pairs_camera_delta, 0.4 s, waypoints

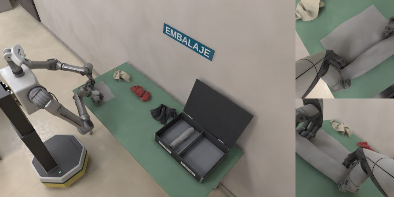R -490 9 2087, 1 64 77, 77 -49 40, 54, tips 13 16 134, 25 86 136, 7 86 135, -11 87 132. L -607 -108 2185, -54 81 24, -55 -11 -83, 33, tips 15 -26 134, 25 -76 135, 7 -76 135, -12 -70 132. Base. Camera 1603, 2 -67 -75

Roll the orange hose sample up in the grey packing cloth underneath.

R: position x=-1 y=+2 z=+2 rotation rx=+6.7 ry=+6.1 rz=-5.2 grip=+1 thumb thumb_x=-1 thumb_y=-1 thumb_z=+0 index index_x=+0 index_y=+0 index_z=+0 middle middle_x=+0 middle_y=+1 middle_z=+0 ring ring_x=+0 ring_y=+0 ring_z=+0 | L: position x=+0 y=+1 z=+1 rotation rx=+0.0 ry=+0.0 rz=+0.0 grip=-15 thumb thumb_x=+2 thumb_y=-22 thumb_z=-6 index index_x=-2 index_y=+12 index_z=-3 middle middle_x=-1 middle_y=+6 middle_z=-2 | base forward=+0 left=+0 turn_left=+0.0
